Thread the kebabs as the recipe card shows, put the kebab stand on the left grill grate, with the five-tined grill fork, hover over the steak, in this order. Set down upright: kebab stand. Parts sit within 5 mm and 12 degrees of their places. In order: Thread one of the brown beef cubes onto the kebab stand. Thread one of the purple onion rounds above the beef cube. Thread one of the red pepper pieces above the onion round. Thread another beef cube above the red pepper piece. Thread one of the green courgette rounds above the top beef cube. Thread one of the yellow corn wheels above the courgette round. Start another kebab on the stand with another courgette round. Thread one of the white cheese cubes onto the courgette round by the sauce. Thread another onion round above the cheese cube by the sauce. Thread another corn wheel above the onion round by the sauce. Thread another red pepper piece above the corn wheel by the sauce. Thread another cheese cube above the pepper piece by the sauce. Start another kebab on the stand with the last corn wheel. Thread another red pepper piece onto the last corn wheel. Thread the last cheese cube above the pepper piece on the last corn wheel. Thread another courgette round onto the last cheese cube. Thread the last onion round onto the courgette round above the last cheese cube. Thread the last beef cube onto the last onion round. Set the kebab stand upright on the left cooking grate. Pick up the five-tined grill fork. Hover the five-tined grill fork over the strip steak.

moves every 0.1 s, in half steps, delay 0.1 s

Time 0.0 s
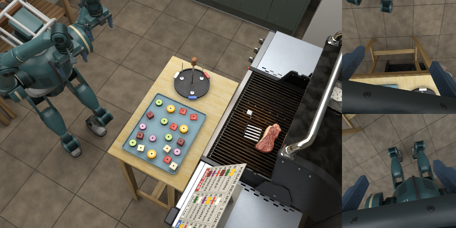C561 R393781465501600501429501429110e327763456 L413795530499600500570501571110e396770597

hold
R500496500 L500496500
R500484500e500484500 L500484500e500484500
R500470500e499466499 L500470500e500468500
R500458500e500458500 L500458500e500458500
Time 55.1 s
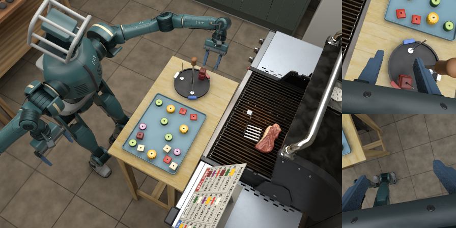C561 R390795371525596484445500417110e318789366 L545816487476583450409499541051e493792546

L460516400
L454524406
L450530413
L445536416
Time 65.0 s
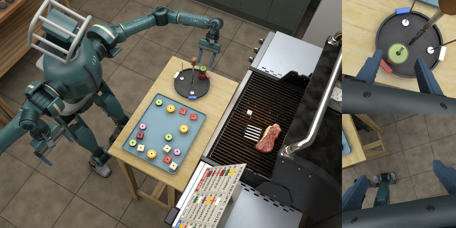C561 R390795371525596484445500417110e318789366 L542832516476582448409499541056e485801568

L448442534500496500500
L425450517500494500500
L414460500500494500500
L411470483500494500500
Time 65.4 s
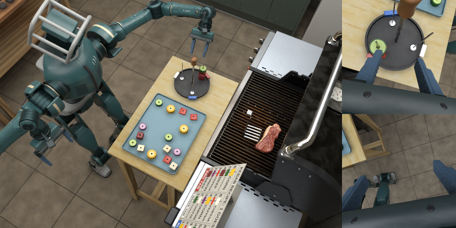C561 R390795371525596484445500417110e318789366 L525822518479583447407500537056e475800581

L409480471501494501500
L411492457500494503500
L417502445499492501500
L428514434499492501500
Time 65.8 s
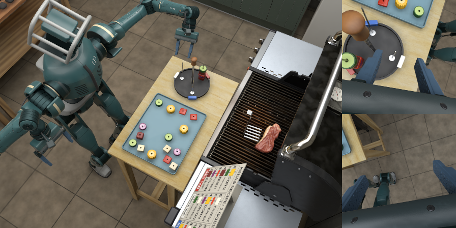C561 R390795371525596484445500417110e318789366 L507821509483583447405500531056e467801589

L439524428499492501500
L452534420499492501500
L463540417499494501500
L476546416499494501500
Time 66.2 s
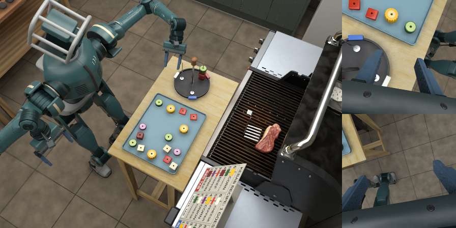C561 R390795371525596484445500417110e318789366 L496828492485583446403499526056e469801587

Re500500500 L484550415500492500500e536496465
L491554417500492500500
L500552419499492499500
L505558419499494499500
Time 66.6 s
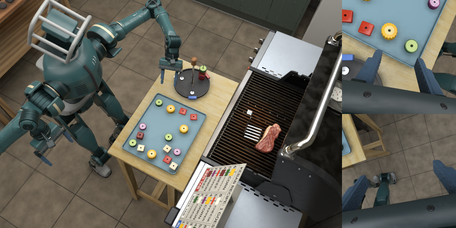C561 R390795371525595484445500417110e318789366 L495838476488583445402500521056e478801578

L510560421500494500500
L513554432500494500500
L512546445500494500500
L511534460
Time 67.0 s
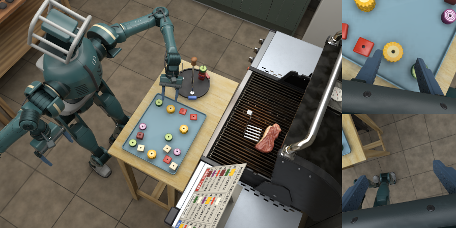C561 R390795371525596484445500417110e318789366 L496850461490583445401500517056e486804566

L508524474
L505514486
hold
L500500500
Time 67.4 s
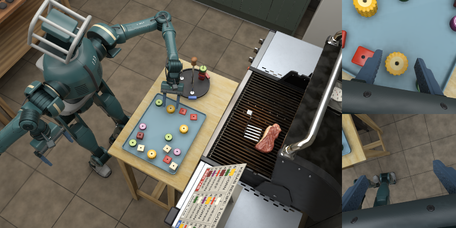C561 R390795371525596484445500417110e318789366 L497854457491583445401500516056e488805562

hold
L500500500
L500508500
L500516500
L500522500
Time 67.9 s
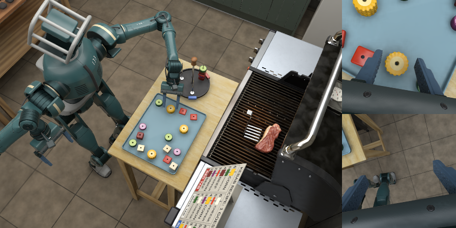C561 R390795371525596484445500417110e318789366 L497856457491583445401500516056e488806562

L500522500
L500520500
L500514500
hold
